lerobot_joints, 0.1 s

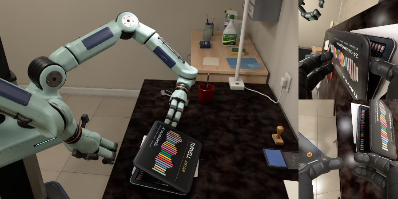R joints -22 51 19 101 -11 36 -11, 452 236 150, -15 51 -85, 79 58 21, 20, tips 0 -22 159, 15 20 160, -15 20 160. L joints 95 48 44 85 -144 -88 101, 401 570 102, 42 -77 -48, -56 20 -80, 63, tips 0 42 170, 15 -44 174, -15 -44 174. Torso joints 468. Camera 1155 -83 785, -70 52 -48, 60 80 -2
{"right_j1.pos": -22.3, "right_j2.pos": 50.8, "right_j3.pos": 19.5, "right_j4.pos": 101.0, "right_j5.pos": -10.8, "right_j6.pos": 35.6, "right_j7.pos": -10.7, "right_grip.pos": 13, "right_thumb_x.pos": 0.0, "right_thumb_y.pos": -22.4, "right_thumb_z.pos": 159.0, "right_index_x.pos": 15.2, "right_index_y.pos": 20.2, "right_index_z.pos": 159.8, "right_middle_x.pos": -15.2, "right_middle_y.pos": 20.4, "right_middle_z.pos": 159.7, "left_j1.pos": 94.8, "left_j2.pos": 47.8, "left_j3.pos": 44.0, "left_j4.pos": 85.4, "left_j5.pos": -143.9, "left_j6.pos": -87.6, "left_j7.pos": 100.8, "left_grip.pos": 42, "left_thumb_x.pos": 0.0, "left_thumb_y.pos": 41.7, "left_thumb_z.pos": 170.0, "left_index_x.pos": 15.2, "left_index_y.pos": -44.1, "left_index_z.pos": 174.0, "left_middle_x.pos": -15.2, "left_middle_y.pos": -43.9, "left_middle_z.pos": 174.1, "t1.pos": 468.2}

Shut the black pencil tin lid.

{"right_j1.pos": -22.2, "right_j2.pos": 50.9, "right_j3.pos": 19.5, "right_j4.pos": 101.1, "right_j5.pos": -10.8, "right_j6.pos": 35.5, "right_j7.pos": -10.7, "right_grip.pos": 14, "right_thumb_x.pos": 0.0, "right_thumb_y.pos": -22.4, "right_thumb_z.pos": 159.0, "right_index_x.pos": 15.2, "right_index_y.pos": 20.0, "right_index_z.pos": 160.0, "right_middle_x.pos": -15.2, "right_middle_y.pos": 20.5, "right_middle_z.pos": 159.7, "left_j1.pos": 95.1, "left_j2.pos": 44.1, "left_j3.pos": 41.0, "left_j4.pos": 90.8, "left_j5.pos": -145.7, "left_j6.pos": -80.5, "left_j7.pos": 87.1, "left_grip.pos": 44, "left_thumb_x.pos": 0.0, "left_thumb_y.pos": 42.4, "left_thumb_z.pos": 175.6, "left_index_x.pos": 15.2, "left_index_y.pos": -46.9, "left_index_z.pos": 178.0, "left_middle_x.pos": -15.2, "left_middle_y.pos": -46.6, "left_middle_z.pos": 178.1, "t1.pos": 468.8}
